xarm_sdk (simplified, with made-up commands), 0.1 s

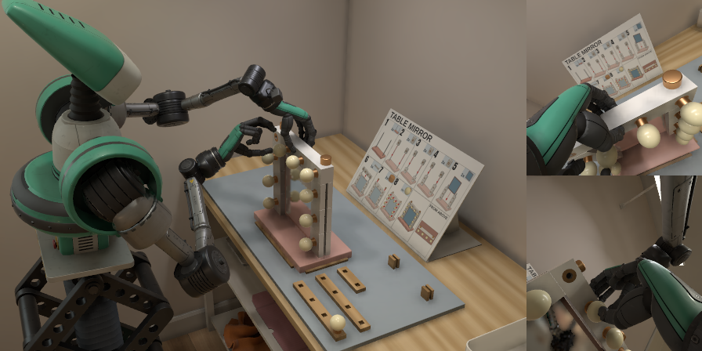R 497 50 313, 92 -36 -17, 27 28 92, 42, tips 21 20 124, 24 77 125, 6 77 126, -10 40 66, -21 39 60. L 559 -1 301, 0 -19 -98, -100 0 0, 30, tips 16 -31 123, 20 -76 126, 4 -76 127, -12 -77 122, -27 -77 109. Base. Camera -106 -1275 1026, 35 80 -49, 91 -41 -2
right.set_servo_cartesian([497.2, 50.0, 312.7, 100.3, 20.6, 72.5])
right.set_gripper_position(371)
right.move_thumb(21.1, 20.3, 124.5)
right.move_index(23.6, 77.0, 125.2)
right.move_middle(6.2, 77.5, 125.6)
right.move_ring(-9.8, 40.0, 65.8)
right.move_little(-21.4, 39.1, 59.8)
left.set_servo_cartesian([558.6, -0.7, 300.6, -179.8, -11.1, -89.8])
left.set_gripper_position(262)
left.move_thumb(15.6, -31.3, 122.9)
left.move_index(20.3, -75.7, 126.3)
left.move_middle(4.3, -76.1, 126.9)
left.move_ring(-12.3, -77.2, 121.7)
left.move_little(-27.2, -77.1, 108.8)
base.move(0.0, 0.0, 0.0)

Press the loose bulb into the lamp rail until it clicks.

right.set_servo_cartesian([478.6, 34.1, 306.9, 102.4, 21.2, 71.7])
right.set_gripper_position(191)
right.move_thumb(27.5, 38.0, 119.7)
right.move_index(23.5, 77.0, 125.8)
right.move_ring(-9.8, 40.0, 65.9)
right.move_little(-20.8, 38.8, 59.3)
left.set_servo_cartesian([561.8, -0.2, 300.1, -180.2, -11.2, -89.4])
left.set_gripper_position(130)
left.move_thumb(19.0, -61.6, 109.6)
left.move_index(20.4, -50.3, 119.3)
left.move_middle(4.3, -60.2, 122.0)
left.move_ring(-12.2, -73.0, 121.1)
left.move_little(-27.2, -73.9, 109.0)
base.move(0.1, 0.1, 0.0)
